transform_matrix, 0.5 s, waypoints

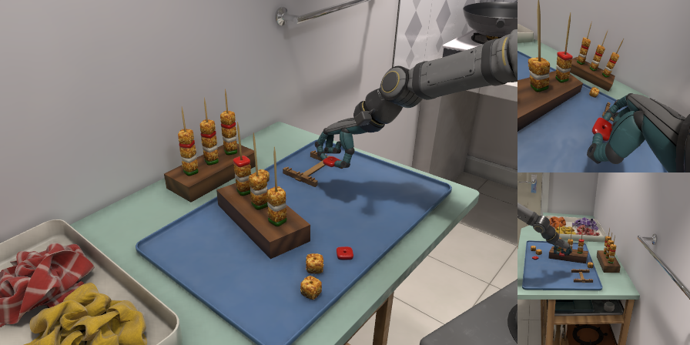R 519 96 89, -7 33 -94, 99 12 -3, 14, tips 14 20 91, 15 56 92, 5 37 55. Base. Camera -141 634 578, 75 -42 -51, -51 -86 -5
matrix: -0.109 0.992 -0.066 0.519 0.935 0.124 0.331 0.096 0.336 -0.025 -0.941 0.089; gripper: 0.014; thumb: 0.014 0.020 0.091; index: 0.015 0.056 0.092; middle: 0.005 0.037 0.055
base: 0.000 0.000 0.000

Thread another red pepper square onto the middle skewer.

matrix: -0.056 0.998 -0.039 0.532 0.938 0.066 0.339 0.187 0.341 -0.018 -0.940 0.171; gripper: 0.000; thumb: 0.014 0.025 0.089; index: 0.015 0.049 0.089; middle: 0.005 0.037 0.054
